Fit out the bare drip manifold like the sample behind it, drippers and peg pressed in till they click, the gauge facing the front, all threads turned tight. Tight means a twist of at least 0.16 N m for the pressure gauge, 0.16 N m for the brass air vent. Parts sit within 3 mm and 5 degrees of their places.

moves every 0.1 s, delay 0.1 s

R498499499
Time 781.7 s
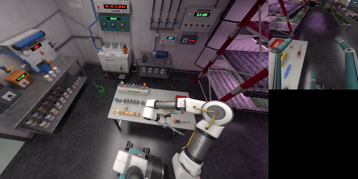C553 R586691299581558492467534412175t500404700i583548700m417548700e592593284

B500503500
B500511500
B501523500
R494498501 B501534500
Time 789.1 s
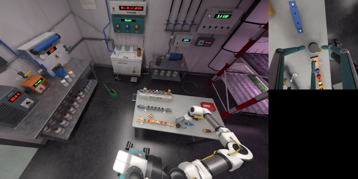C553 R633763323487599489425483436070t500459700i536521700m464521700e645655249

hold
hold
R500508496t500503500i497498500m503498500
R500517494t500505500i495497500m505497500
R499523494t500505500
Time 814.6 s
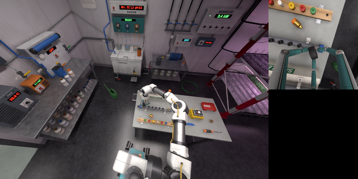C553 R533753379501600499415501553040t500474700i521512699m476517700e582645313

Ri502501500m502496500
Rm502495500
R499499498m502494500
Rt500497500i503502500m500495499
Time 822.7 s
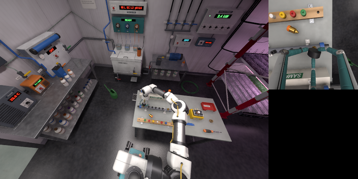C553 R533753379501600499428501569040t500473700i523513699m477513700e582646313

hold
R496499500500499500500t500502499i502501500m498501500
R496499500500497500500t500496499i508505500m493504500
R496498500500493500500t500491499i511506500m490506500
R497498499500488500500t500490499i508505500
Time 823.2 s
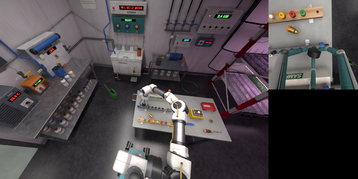C553 R533753379501600499428501569045t500471699i525515699m475515700e581646314

R498499499500478500500t500493500i503502500
R499499499500468500500
R499499499500456500500t500500501
R499499499500447500500
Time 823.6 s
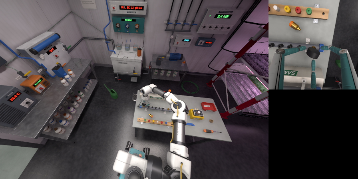C553 R532753379501600499413501550063t500462699i533519699m467519700e582647313

R499499499500441500500
R499499499500439500500
R499499499500439500500
R499499498500439500500
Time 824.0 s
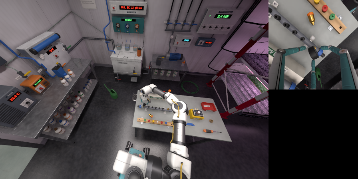C553 R533753379501600500400501493063t500462700i533519699m467519700e584649313

R499499499500439500500e503504499
R499499499501439500500
R499499500501439500500
R499498500500439500500
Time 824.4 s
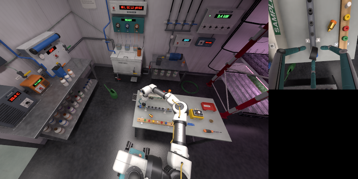C553 R532753378501600501440501420063t500462700i533519699m467519700e585650313

R499498499500438500500
R499499499500438500500
R499499499500439500500
R499499499500439500500
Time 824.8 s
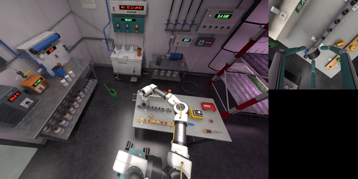C553 R533753379500600501512501401063t500462700i533519699m467519700e587652312

R499499500500439500500
R499499499500439500500e500505501
R499499499500439500500
R499499499500439500500
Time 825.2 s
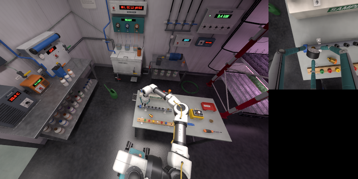C553 R533753379499600500577501436063t500462700i533519699m467519700e588654312

R498500499500439500500
R499499499500442500500
R498499499500459500500
R499499499
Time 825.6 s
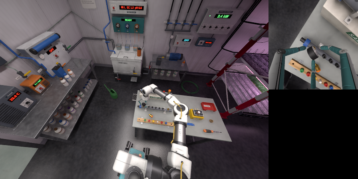C553 R532753379499600500600501506063t500462700i533519699m467519700e588656312

hold
hold
hold
R501499497t500505500i496498500m504497500
R502498494501501499500
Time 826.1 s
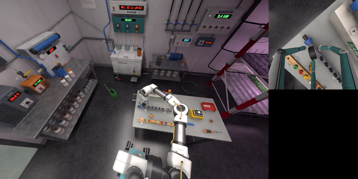C553 R533753379499600499597501523063t500462700i533519699m467519700e588657312

R504498492501502499500t500505500i496498500m505497500
R504498491501505499500t500505500i496497500m505497500
R502499493500510500500i496497500
R500499495500516500500t500504499i496497499m505497499
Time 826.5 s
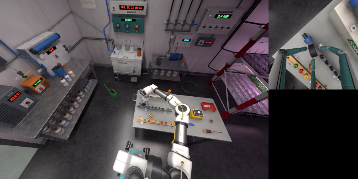C553 R534753377500600500598500521051t500468700i528517699m472516700e590655311

R497499496500526500500t500513497i484491496m517490495
R495499497500535500500t500501500i499500500m500501500
R493499497500546500500t500497501m496503501e495495503
R491499497500553500500t500492502i505504502
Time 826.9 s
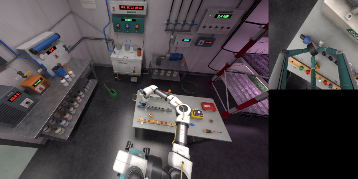C553 R534753375500600500600500498030t500478698i520511698m484509697e591655311

R491498499500557499500t500497501i503502501
R492499500500558500500t500499500
R492499502500558500500
R493499503500559500500
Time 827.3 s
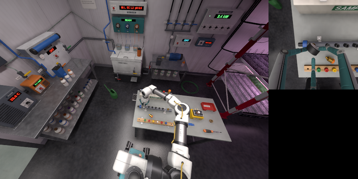C553 R531753375500600500573500432045t500471700i527515700m476515699e589653312

R494499504500559499500i499500500
R495499505500559499500t500499500
R496499506500558500500e489497503
R497499506500558500500
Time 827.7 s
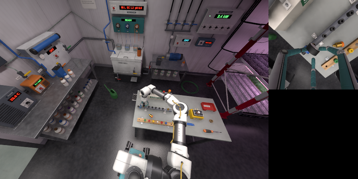C553 R530753376500600500509500400045t500471699i526515700m476515699e586653313

R499499506500559500500
R499499506500559500500
R501499506500559499500
R502499505500559499500
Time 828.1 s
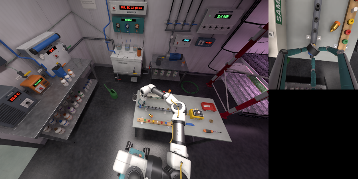C553 R529753379500600499441499420045t500471699i526515700m476515699e583651314

R503499504500559500500
R504499504501557500500
R504499502500550500500i499499499
R503499500500541500500t500499501i497499499
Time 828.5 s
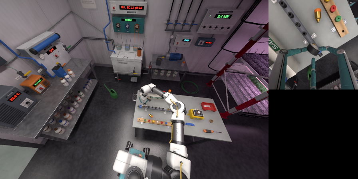C553 R530753381500600500402500479046t500472699i528515700m476515699e582650314

R502499498500531500500i494500499
R501499497500522499500i492500499
R500499496499513500500t500497501i490500499
Ri486501498
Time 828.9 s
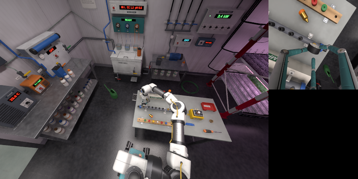C553 R532753382500600500402500521048t500474699i534514700m476515699e582649313

R497499494499503500500t500494501i483500498
Ri481500497
Rt500493500i479500497
R497499494499499500500t500490500i478501496m498501500
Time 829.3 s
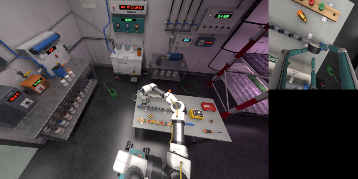C553 R532753382500600500403500525048t500475700i536513701m476515699e582649313

R496499493499488500500i477502496
R495499493499475500500t500489501i476502496
R494498493499464499500t500489501i475503496
R495495494499462499500i478502496e496500501
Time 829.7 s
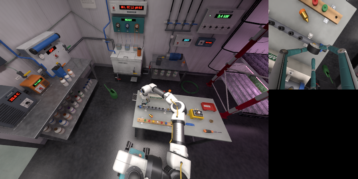C553 R531753382499600500401499511048t500472699i529514700m474515699e582650313

R496483497500472499500t500498501i489499498m501499500
R498470498501484500500t500512498i493491497m510494497
R507463492502485502500t500523495i486484494m522487493
R516464484503478503500t500503500i508499501m498501501
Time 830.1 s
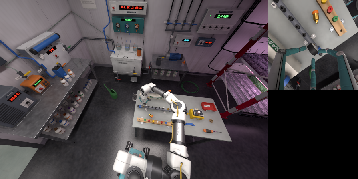C553 R530749380500600500403500475044t500467700i518517698m476514699e582647313

R523474478505467505500
R524483477507459505500i516508504
R523491477508454505500
R521495479510453504500
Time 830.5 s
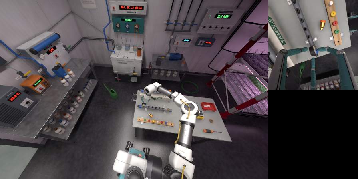C553 R537739375494600505418498442045t500470700i525515699m475514700e597640306

R519498479511453503500
R518499480512453502500
R518499481513453501500
R518499482515453500500e537513468
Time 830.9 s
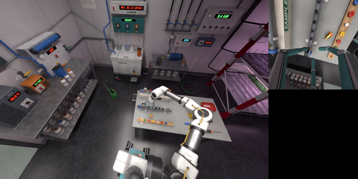C553 R543738369486598512457505410047t500470700i526515699m475515700e613642296

R518500482516454500500e535511466
R517500482517455499500e534512464
R517500482518455498500
R517501483519455497500
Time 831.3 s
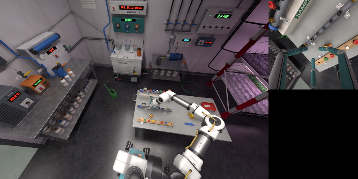C553 R550737362476595520520525405047t500470700i526515699m475515700e626646285

R516503483520456496500
R516505483521457495500
R516507483522457494500
R516510484523458494500
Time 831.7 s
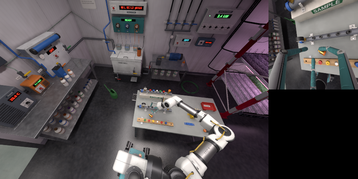C553 R556738357467590527566543438047t500470700i526515699m475515700e636653272

R515513485525458493500e518521461
R513516486526459492500
R511518487527460491500
R509522489527461490500
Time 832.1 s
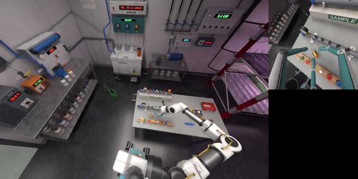C553 R561742353458584534588547493047t500470700i526515699m475515700e642660258

R508525492528462490500
R505528494529462489500
R503532496531463488500
R501535497530466488500
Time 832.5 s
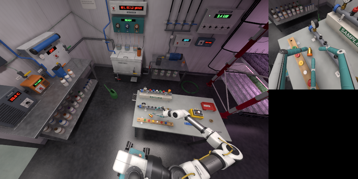C553 R564751350450577539583529548047t500470700i526515699m475515700e645670249

R500538498523475491500
R500537499513486495500
R499525499506494498500
R498511499
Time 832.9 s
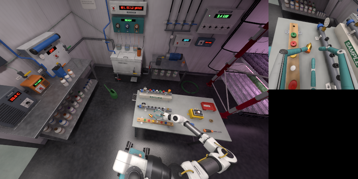C553 R564764350444571543563502578047t500470700i526515699m475515700e643681245

hold
hold
R498499499
Rt500485500i489494500m510494500
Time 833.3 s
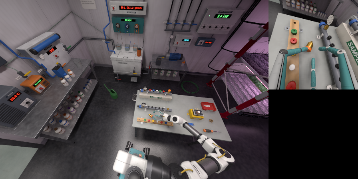C553 R564767350444570544562500579047t500470700i526515699m474515700e643683244

Rt500481500i487493502m513492501
Ri487493501m514492501
Ri488493500m512493500
Ri491495499m508495499
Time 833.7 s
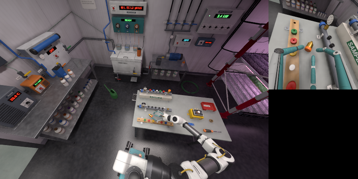C553 R564767350444570544562500579041t500452700i514509701m486508701e643683244

hold
hold
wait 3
R494505503500500499500
R490510507
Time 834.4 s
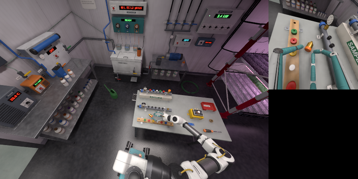C553 R564767350444570544562500579029t500451700i506504700m494503700e643683244

R486514510e493507516
R487514510
R488511508
R490510506
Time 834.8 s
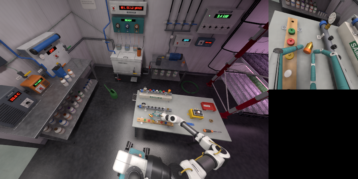C553 R560772353444571544562500579029t500451700i506504700m494503700e641686249

R492506504
R494504502
R495502499
hold
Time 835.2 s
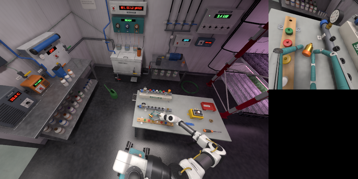C553 R558775355444571544562500579029t500451700i506504700m494503700e639688252

R497499497
Rm501500500
hold
hold
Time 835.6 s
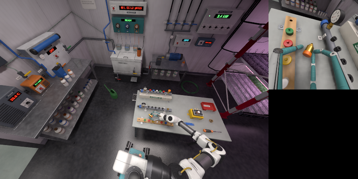C553 R557776354444571544562500579029t500451700i506504700m494503700e639688253

Rt500513500i495497496m505497496
hold
Rt500513500i495497497
Rt500512499
Rt500512499
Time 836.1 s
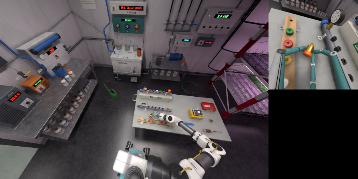C553 R557776354444571544562500579019t500462700i505502698m495502698e639688252

Rt500511499
Ri492494496
Ri489490494
Ri489488494
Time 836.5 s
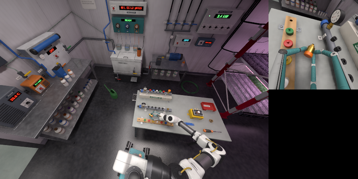C553 R557776354444571544562500579018t500467700i504505698m495504698e639688252

Ri490487494
Ri491485493
Ri491485493
hold
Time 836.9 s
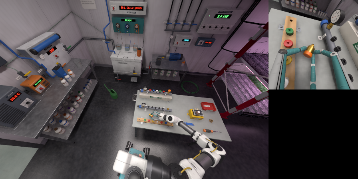C553 R557776354444571544562500579017t500465701i503503697m494503698e639688252

hold
R499497498
R501495497
R504491495
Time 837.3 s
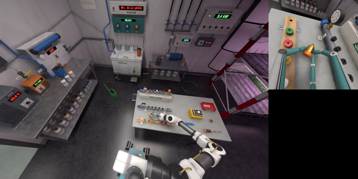C553 R557776354444571544562500579017t500465701i503502697m494502698e639688252

R507487493
R510482489
R513479488
R516474493
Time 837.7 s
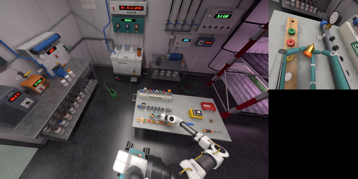C553 R560772352444571544562500579017t500465701i503502697m494502698e641685249

R518471500498502501500
R521474506490511507500
R523479508482521513500
R524484508476528518500
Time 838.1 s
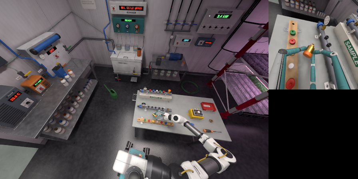C553 R567763351445571544565504576017t500465701i503502697m494502698e644681244

R523487508473531519500e502490502
R520489507472532520500e502489503
R519490507472532519500
R517490506472532519500
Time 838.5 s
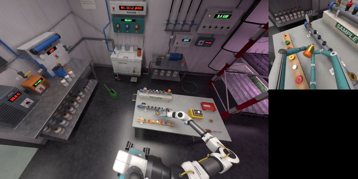C553 R576758354444572541582541541017t500465701i503502697m494502698e644677245

R517490506472533519500
R517491505472533518500
R517491505472533518500
R517492505472532518500
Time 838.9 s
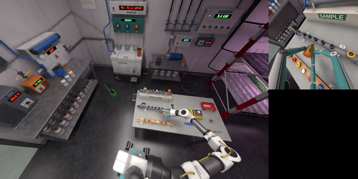C553 R582756356443572539575565489017t500465701i503502697m494502698e644673246

R516492505472533518500
R516491506472533517500e500489507
R516491505471533517500
R517491506471533517500
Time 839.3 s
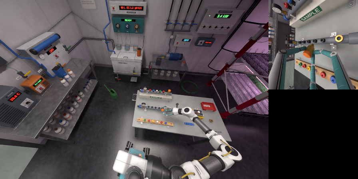C553 R589753358442573537545566440017t500465701i503502697m494502698e644670248

R517491506471533517500
R518491506471533517500
R519491506471533516500
R522490507471533516500
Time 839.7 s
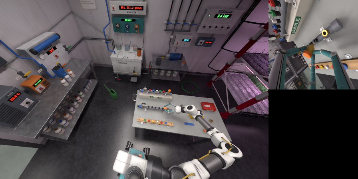C553 R594751360441573534507547412017t500465701i503502697m494502698e644667251

R523491507472531515500
R524495508478525512500
R522501507485517507500e495498512
R515502505492509503500
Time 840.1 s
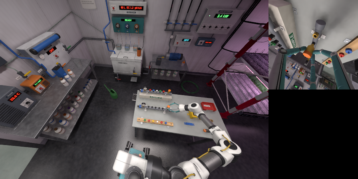C553 R604748363439573532461508408017t500465701i503502697m494502698e643665255

R506500502497504501500
hold
hold
hold
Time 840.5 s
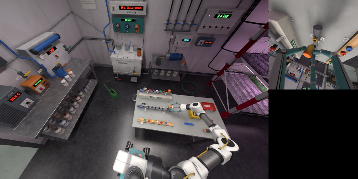C553 R608749365440573532453500412017t500465701i503502697m494502698e642665257

R497505498504500497500
R495511497507500495500
R495514497507500496500
R497511498
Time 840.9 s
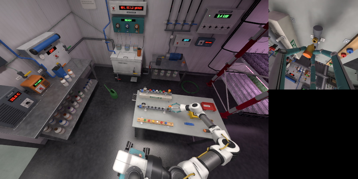C553 R607752364442574534453504412017t500465701i503502697m494502698e643665255

R498509499
R498507500
R498506499
R498506499
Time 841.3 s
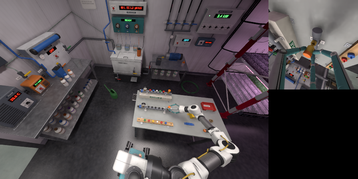C553 R607756364443573537453508412017t500465701i503502697m494502698e643667254

hold
hold
hold
Rt500486500i508504500m492507501
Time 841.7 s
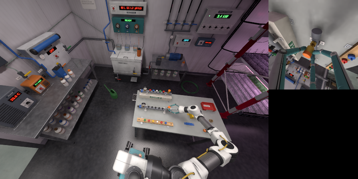C553 R607757365443573537453508412017t500464701i503501696m494502698e643668255

Rt500484501i507504500
Rt500483501i506504499m492507501
Rt500491499i509505501m490506501
Rt500500499i511507503m490506501
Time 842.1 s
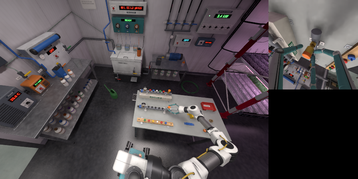C553 R607758365443573537453508412040t500447702i509505696m485509699e642669255

Rt500504499i513507504m490506501
R499499499t500504499i512507502m490506500
Ri511506501m490505500
Rt500501499i510506500m493504500
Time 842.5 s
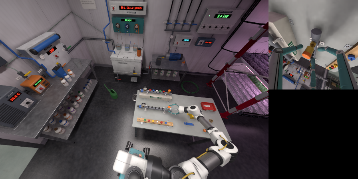C553 R607758365443573537453508412060t500450700i524514699m472516700e643669255

Ri507504500
hold
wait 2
R499496501t500506500
R499493502t500511500
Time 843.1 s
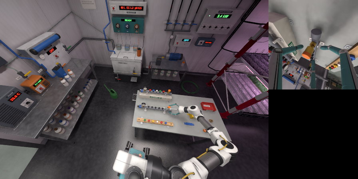C553 R607758365443573537453508412070t500451699i533519699m467519700e642669255

R500491504500499498500t500504500i495497499m506497499
R500491504499498495500t500510499i484491497m516491497
R499490504498496491500t500503500i500500501m499500500
R497489503496494485500i505503501m494503501
